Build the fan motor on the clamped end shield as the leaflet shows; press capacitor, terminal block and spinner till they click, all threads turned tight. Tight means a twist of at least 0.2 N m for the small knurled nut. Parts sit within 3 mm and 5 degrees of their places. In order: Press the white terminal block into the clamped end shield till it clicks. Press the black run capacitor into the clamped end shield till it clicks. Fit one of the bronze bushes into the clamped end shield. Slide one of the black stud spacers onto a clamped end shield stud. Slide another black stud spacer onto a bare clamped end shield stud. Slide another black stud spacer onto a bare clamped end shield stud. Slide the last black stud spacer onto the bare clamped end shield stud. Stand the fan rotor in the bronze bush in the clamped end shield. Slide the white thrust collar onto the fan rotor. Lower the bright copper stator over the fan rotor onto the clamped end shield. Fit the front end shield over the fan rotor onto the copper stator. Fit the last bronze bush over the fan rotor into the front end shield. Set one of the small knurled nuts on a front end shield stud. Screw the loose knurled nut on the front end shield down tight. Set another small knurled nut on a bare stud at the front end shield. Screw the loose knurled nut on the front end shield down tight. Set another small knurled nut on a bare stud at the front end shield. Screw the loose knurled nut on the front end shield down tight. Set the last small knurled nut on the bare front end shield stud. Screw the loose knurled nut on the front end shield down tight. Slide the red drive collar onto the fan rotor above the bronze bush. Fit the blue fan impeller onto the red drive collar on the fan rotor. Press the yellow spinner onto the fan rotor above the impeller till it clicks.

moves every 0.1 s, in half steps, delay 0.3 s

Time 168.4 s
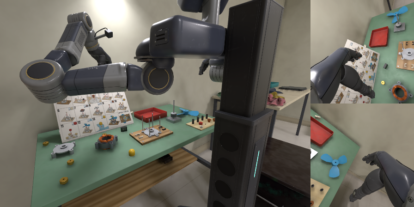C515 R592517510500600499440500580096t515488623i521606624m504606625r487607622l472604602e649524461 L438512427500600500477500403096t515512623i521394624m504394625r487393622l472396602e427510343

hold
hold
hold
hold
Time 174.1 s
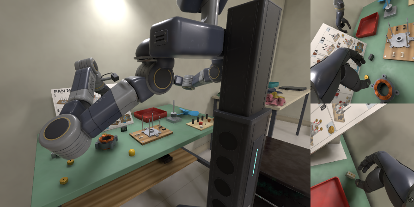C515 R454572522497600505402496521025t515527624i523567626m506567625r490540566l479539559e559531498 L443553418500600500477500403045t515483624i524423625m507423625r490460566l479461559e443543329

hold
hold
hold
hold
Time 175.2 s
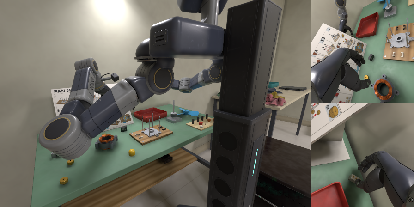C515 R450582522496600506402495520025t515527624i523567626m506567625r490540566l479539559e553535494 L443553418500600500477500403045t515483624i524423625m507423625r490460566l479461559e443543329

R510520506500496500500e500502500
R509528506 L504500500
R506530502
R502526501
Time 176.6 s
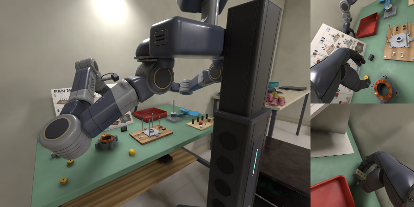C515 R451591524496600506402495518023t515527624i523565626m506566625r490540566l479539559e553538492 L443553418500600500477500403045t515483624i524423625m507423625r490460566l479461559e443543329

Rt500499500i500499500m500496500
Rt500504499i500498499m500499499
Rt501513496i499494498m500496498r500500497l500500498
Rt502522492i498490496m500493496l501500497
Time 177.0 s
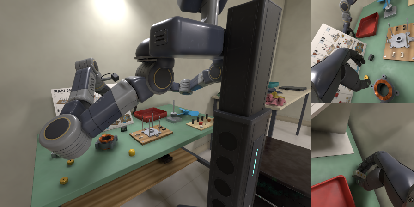C515 R451591524496600506402495518014t515532624i524560626m506561625r490540566l479539559e553538492 L443553418500600500477500403045t515483624i524423625m507423625r490460566l479461559e443543329

Rt503523492i498489496m500491496r500500497
R503484499t503521492m499490496r500500497l501501497
R503462497r500500497
R504434495r500500497l500500498
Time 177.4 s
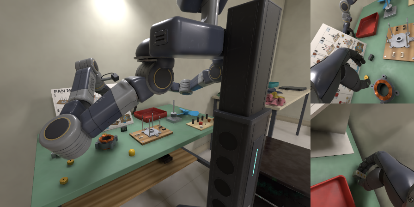C515 R451591524496600506402495518011t515533624i524559625m506560625r490540564l479539558e553538492 L443553418500600500477500403045t515483624i524423625m507423625r490460566l479461559e443543329

R504410495r500500497l500500498
R505396493500498500500e501450518
R506396485500496500500i498488496r500501497l500501498e501448518
R511410461502490501500
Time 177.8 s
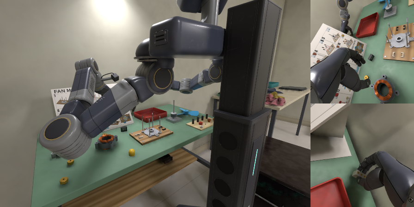C515 R451583523496600506402495518011t515534624i524559625m506560625r490540561l479540555e554536494 L443553418500600500477500403045t515483624i524423625m507423625r490460566l479461559e443543329

R521434433501484503500
R527462412500480504500r499501499l500501499
R530490400502476505500e534518507
R531504396502474505500e533522505
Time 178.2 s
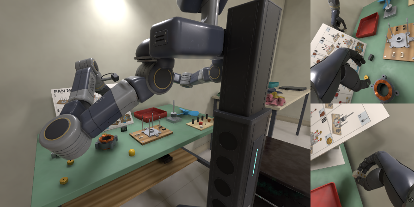C515 R452562519495600506401494514010t515534624i524559625m506560625r491541557l479540552e556526498 L443553418500600500477500403045t515483624i524423625m507423625r490460566l479461559e443543329

R531510396500476504500r500501499
R530510395500476504500
R530510395500476504500
R531508396500476504500e515520495
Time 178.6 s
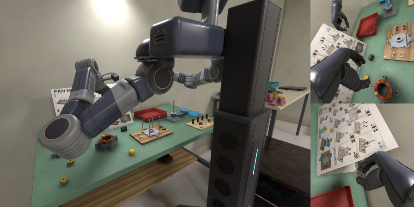C515 R458557498490599507401490497010t515534624i524559626m506560625r490541557l478541551e564530500 L443553418500600500477500403045t515483624i524423625m507423625r490460566l479461559e443543329

R531508398500474504500e510516496
R531508398500474504500e505520493
R531508398500476506500e501522492
R529506397500476506500e497520492
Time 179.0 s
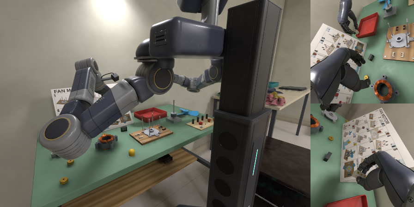C515 R464560476485599506403487479010t515534624i524559626m506560625r490542556l478541551e568535499 L443553418500600500477500403045t515483624i524423625m507423625r490460566l479461559e443543329

R529508397500476506500e491518490
R531508398500476506500
R531510398500476504500
R528524410498478504500
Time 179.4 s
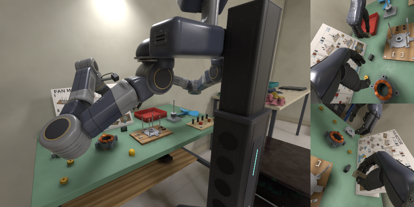C515 R469561453480598503409483461010t515534624i524559626m506560625r490542556l478541551e568540497 L443553418500600500477500403045t515483624i524423625m507423625r490460566l479461559e443543329

R522546425498482504500
R517562448498488504500e510538480
R511572474499494502500t502520492i498488495r500501500e522536483
R505568493
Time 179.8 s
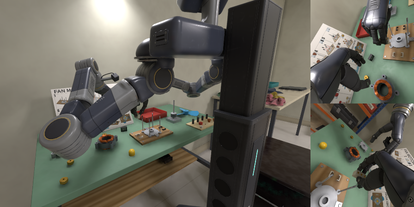C515 R475565431476597500418479446010t515534624i524559626m506560625r490542556l478541551e565545494 L443553418500600500477500403045t515483624i524423625m507423625r490460566l479461559e443543329

R503552499
R503532499
hold
hold
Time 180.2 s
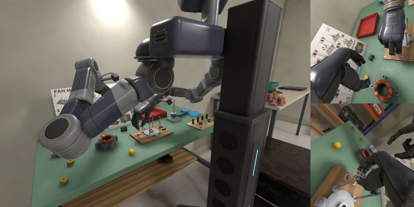C515 R477579424474597498422478441010t515534624i524558625m506560625r490543556l478541551e568553489 L443553418500600500477500403045t515483624i524423625m507423625r490460566l479461559e443543329

hold
R504500500499504502500
R504500500499508502500
R504500500499508502500
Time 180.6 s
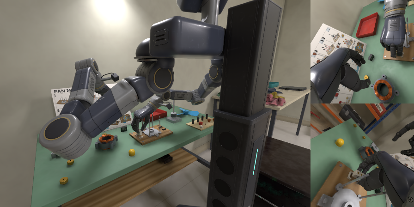C515 R477584424475597498422478441010t515534624i524558625m506560625r490543556l478541551e570555488 L443553418500600500477500403045t515483624i524423625m507423625r490460566l479461559e443543329

R504502500499508502500
R505504498
R506508496
R504510495
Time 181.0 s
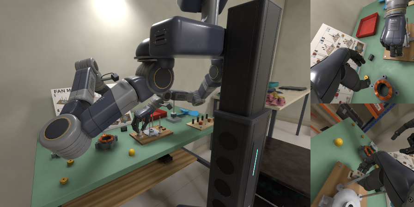C515 R477584424474597498420477445010t515534624i524558625m506560625r490543556l478541551e571556487 L443553418500600500477500403045t515483624i524423625m507423625r490460566l479461559e443543329

R504510495
R507508494
R507504494500502500500
R507502494498500499500
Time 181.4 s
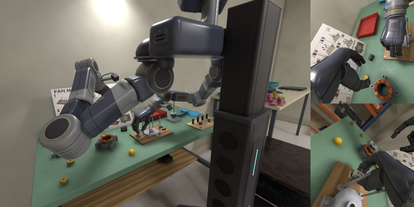C515 R477585425474597498419477447010t515534624i524558625m506560625r490543556l478541551e572558486 L443553418500600500477500403045t515483624i524423625m507423625r490460566l479461559e443543329

R507502494496500498500
R506502496495500496500
R504502500493498495500
R506502502497498497500
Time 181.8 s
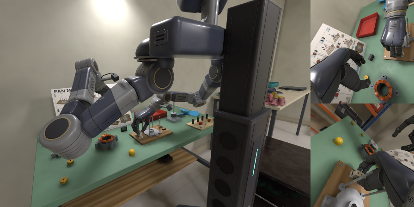C515 R477586424475597496418477447010t515534624i524558625m506560625r490543556l478541551e572558486 L443553418500600500477500403045t515483624i524423625m507423625r490460566l479461559e443543329

R506502500502500496500
R504502500507500492500
R501504498510500487500
R499504497510500485500t503519493i498487495m500489495
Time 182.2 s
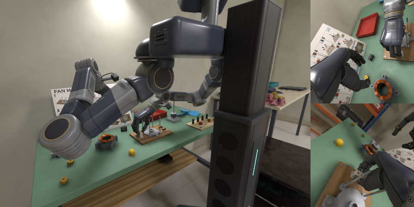C515 R478586424479597491418478447010t514534623i524559625m506560625r490543556l478541551e572557487 L443553418500600500477500403045t515483624i524423625m507423625r490460566l479461559e443543329

R502504496510500485500
R502504496509500489500
R502504496507500492500
hold
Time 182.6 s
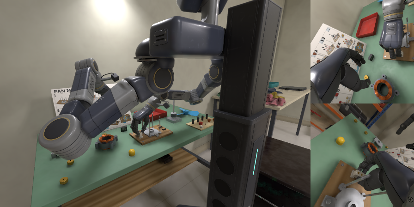C515 R477586424486599497417487446010t515534623i524559625m506560625r490543556l478541551e565554488 L443553418500600500477500403045t515483624i524423625m507423625r490460566l479461559e443543329

R504502500
hold
hold
R504508500t504525490i496485494m499487494
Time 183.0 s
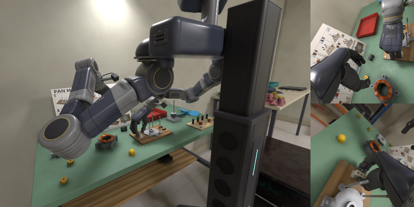C515 R477587424492600502416495446010t515534623i524559625m506560625r490543556l478541551e560551488 L443553418500600500477500403045t515483624i524423625m507423625r490460566l479461559e443543329

R504516500499502497500t504527489i496484493m499486493
R503518499
R504522502e500502500
hold
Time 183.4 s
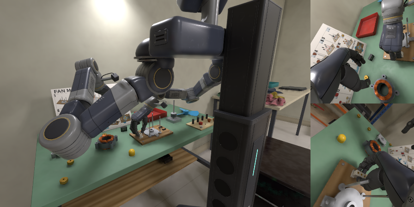C515 R477588424492600502416495446010t515534623i524559625m506560625r490543556l478541551e560552488 L443553418500600500477500403045t515483624i524423625m507423625r490460566l479461559e443543329

Rt504528488i499486495m500488495
hold
hold
R504512500
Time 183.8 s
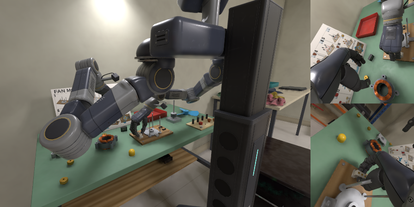C515 R476588424492600501416494446010t514534623i522558625m506559624r490543556l478541551e560552488 L443553418500600500477500403045t515483624i524423625m507423625r490460566l479461559e443543329

R504504500
R504498500
R505494498
R505494498
hold
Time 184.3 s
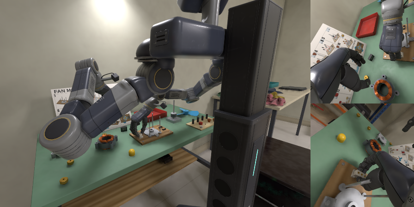C515 R476588424493600502416495447010t515534623i524559625m507560625r490543556l478541551e560551488 L443553418500600500477500403045t515483624i524423625m507423625r490460566l479461559e443543329

hold
Rt502515495i498492497m499493497
R505498498t500499500i500499500m500499500
Rt500498500i500501500m500501500
R504494500t500498500i500503500m500503500
R504478500t500497500i500504500m500504500
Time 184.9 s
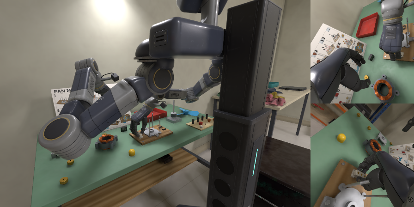C515 R477588424493600502416495447010t515534624i524559625m507560625r490543556l478541551e560551488 L443553418500600500477500403045t515483624i524423625m507423625r490460566l479461559e443543329

R503458499t500493500i500508499m500507499r500499502l500499501
R501432498t500486501i500515500m500513500r500498504l500499504
R504412502i500512500r500499503l500499503e472454515 L503502503500498500500
R515402506500496500500r500499506l501499505e481446520 L507512516500492500500
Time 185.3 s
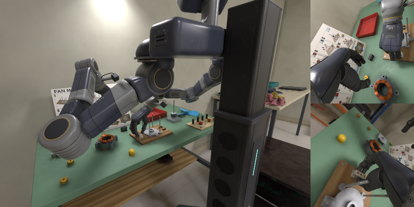C515 R477586424493600502416495446017t515531624i524563626m507564625r490543556l478541551e559550488 L443553418500600500477500403045t515483624i524423625m507423625r490460566l479461559e443543329

R530406512500492500500t500497500l501499504e497452523 L511526531502484501500
R557432525500484500500r500499505l501499504e533472526 L515542549502474501500
R580462537499478497500r500500502l500500502 L518554563500466500500
R593492542499474497500r500500502 L520560568500464500500
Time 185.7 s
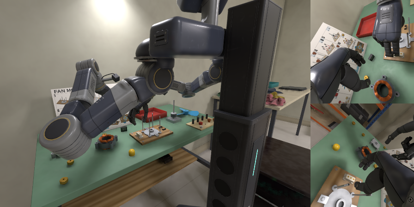C515 R478568424493600502416495446043t514518625i524576625m507576625r490541561l478540555e555541492 L443555419500600500480500402045t515483624i524423625m507423625r490460566l479461559e443544330

R597512544498472499500 L520560568501462503500
R597520544498472499500e612532500 L518560568501462503500
R597522544499472497500e610526491 L517556565502464501500
R597524544499472497500e608526479 L515546554502470501500
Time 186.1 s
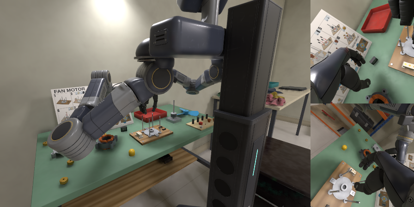C515 R493559431494600501425496434044t514517624i524577625m507577625r490541565l479539559e568540497 L446566432501600500503500400045t515483624i524423625m507423625r490460566l479461559e443549337

R596522541499472497500 L511534537502480501500
R596522541501472498500 L506518517502490501500
R595522543502472496500
R595522543500472496500e584506458
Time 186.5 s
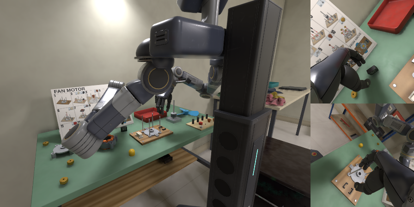C515 R514563441494600498441495420044t514517624i524577625m507577625r490540566l479539559e592546495 L450578446500600500528500404045t515483624i524423625m507423625r490460566l479461559e443556349

R595522543499472497500e580500457
R595522543499470497500e580482463
R595522543500470496500e583448477
R595522543502472496500e583420482
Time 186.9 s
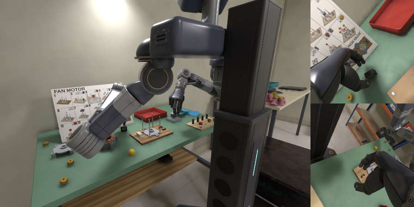C515 R535568450495600497459496409044t514517624i524577625m507577625r490540566l479539559e613550486 L451581448500600501533500405045t515483624i524423625m507423625r490460566l479461559e443558351

R595522543501472498500e577408480
R595522543499472497500e564402481
R595522543499474497500e551398482
R593520542501472498500e536398485
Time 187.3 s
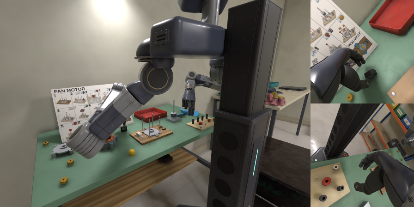C515 R556572460497600497479496402044t514517624i524577625m507577625r490540566l479539559e631540478 L450581448500600501533500405045t515483624i524423625m507423625r490460566l479461559e443558351

R589518541501472498500e525406486
R572514531501478498500e512426492
R550510520501486498500e504450495
R526504511503492499500e501472498
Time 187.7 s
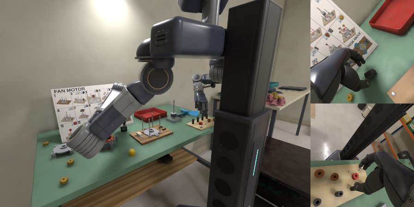C515 R577577469499600496500496400044t514517624i524577625m507577625r490540566l479539559e644519474 L451581448500600500533500405045t515483624i524423625m507423625r490460566l479461559e443558351

hold
R501500498
hold
hold
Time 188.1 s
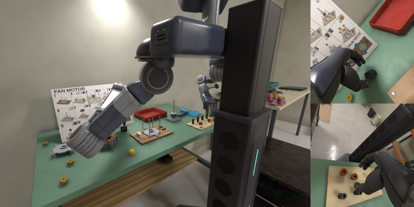C515 R588580475500600496512496401044t514517624i524577625m507577625r490540566l479539559e646507472 L451581448500600500533500405045t515483624i524423625m507423625r490460566l479461559e443557351

hold
R499500497
R497500497 L499500497500498500500
hold
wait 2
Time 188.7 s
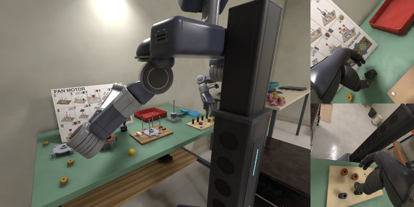C515 R588580475500600496512496401044t514517625i524577625m507577625r490540566l479539559e645507472 L451581448500600500533500405045t515483624i524423625m507423625r490460566l479461559e443558351

L498514499t500495500i500505500m500504500
L497530501498500499500
L498534499t500495500i500505500m500504500
L499530497t500496500i500505500m500504500
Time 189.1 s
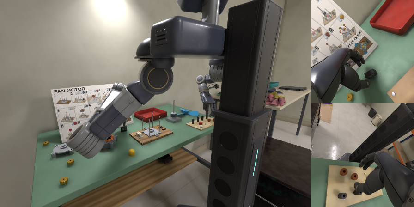C515 R588580474500600496512496401044t514517625i524577625m507577625r490540566l479539559e645507472 L450581448500600500533500406045t515483624i524423625m507423625r490460566l479461559e444558351

L501522498t500497500i500505500m500504500e507506494
L501516498t500497500i500505500m500504500e502502496
Lt500496500i500505500m500504500
L501502498i500505500m500504500
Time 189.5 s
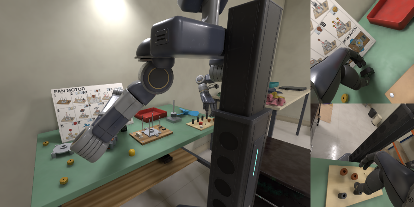C515 R588580474500600496512496401044t514517624i524577625m507577625r490540566l479539559e645507472 L450588448500600499533499406032t515477624i524430625m507429625r490460566l479461559e446560350

Lt500496500i500505500m500504500
L501500498t500496500i500505500m500504500
Lt500496500i500505500m500504500
Lt500496500i500505500m500504500
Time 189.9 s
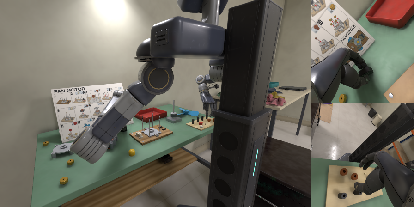C515 R588580474500600496512496401044t514517624i524577625m507577625r490540566l479539559e645507472 L450590449500600499533499406023t515473624i524437625m507434625r490460566l479461559e447561349

Lt500496500i500506500m500504500
L501496498t500501500i500500499m500504501
L501476498m500504500
L503450499t500494499i499504499m499501499
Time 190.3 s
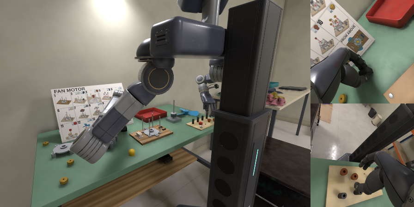C515 R588580474500600496512496401044t514517624i524577625m507577625r490540566l479539559e645507472 L450590449500600499533499406014t515470625i524442626m507439625r490460566l479461559e447561349

L513424499501508503500t501484496i499509498m499504497r500500498l500500498
L528412496503516503500t502476492i498513496m499507496r500500497e461458523
L543430496503526503500t503475491i497514495m500510495l500500497
L554456496503534503500t503476491r500500497
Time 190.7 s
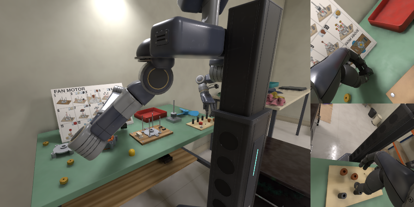C515 R588580474500600496512496401044t514517625i524577625m507577625r490540566l479539559e645507472 L450583449500600500533500406013t515470625i524442626m506441625r490460566l479461559e445559351

L558472495504536502500r500500497l501500498
L558478495506536502500r500500497l501499498
L557480497506536502500r500500497l500499498
L557480497506536502500
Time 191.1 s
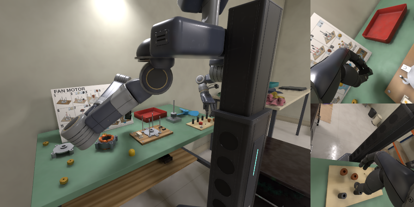C515 R588580474500600496512496401044t514517624i524577625m507577625r490540566l479539559e645507472 L460569448497600502512503401010t514468624i524443626m507441625r490460562l479461556e438552355

L558480495506538500500r500499497l500500498
L558480495504538500500
L557480497504536500500t504477492i497514494l500499498
L557480497506536500500r499499499e491488522
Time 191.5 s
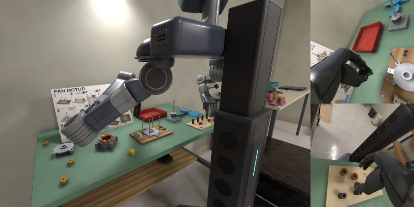C515 R588580474500600496512496401044t514517624i524577625m507577625r490540566l479539559e645507472 L473565448497600507484507401010t514468624i524443626m507441625r491460559l479460554e437551357

L556480495506536500500e490486524
L556482495504536500500
L556482495505536498500m499509496r500499499l500499499
L555482497507536499500
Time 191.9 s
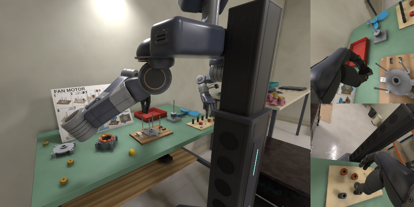C515 R588580475500600496512496401044t514517625i524577625m507577625r490540566l479539559e645507472 L486560448499599512457510410010t515468624i523444626m507441624r490459557l478459552e435549362

L557492497505536498500
L555510497505534498500
L545546497505530498500
L533578498503522497500e529546477
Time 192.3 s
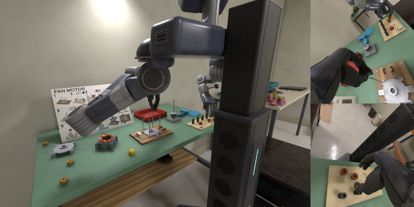C515 R588580475500600496512496401044t514517625i524577625m507577625r490540566l479539559e645507472 L498557448503599516434514426010t515468624i523444626m507441624r490458556l478458551e434547369

L519592497501512498500e532546463
L506590496e533542457
L499570497e526530463
L498546499e516518476
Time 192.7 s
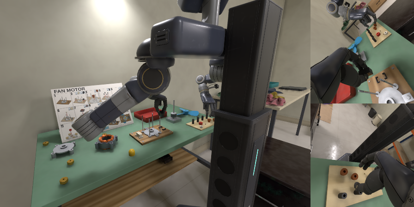C515 R588580475500600496512496401044t514517624i524577625m507577625r490540566l479539559e645507472 L507569448508598517421517441010t515468624i523444626m507441624r490458556l478458551e438553370

L499522497
hold
hold
hold
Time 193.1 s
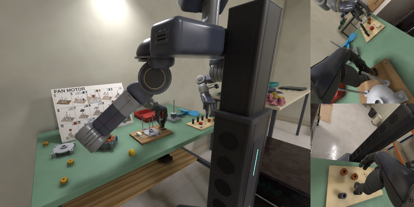C515 R588580474500600496512496401044t514517625i524577625m507577625r490540566l479539559e645507472 L508583447508598517421517441010t515468624i523444626m507441624r490458556l478458551e443560363

L503498499501498498500
L503500499502496496500
L503500499502496496500
L503500499503496497500
hold
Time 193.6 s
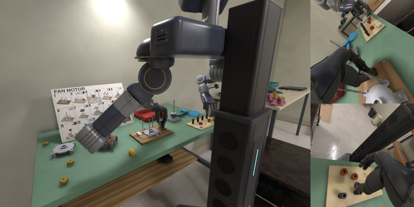C515 R588580475500600496512496401044t514517624i524577625m507577625r490540566l479539559e645507472 L508583448509598517422518440010t515468624i523444626m507441624r490458556l478458551e444560362

L501502498t505477492i497515494m499508497r500499500
L501506498
L499508497
L500504496498500499500
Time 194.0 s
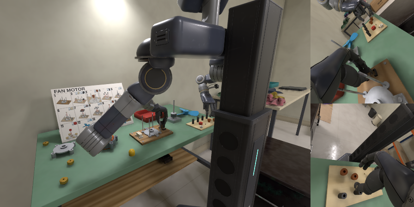C515 R588580474500600496512496401044t514517625i524577625m507577625r490540566l479539559e645507472 L508583448510598519423520439010t515468624i523444626m507441624r490458556l478458551e445562360

hold
L502502496495502496500
L499502497493502495500
L499504497491502494500
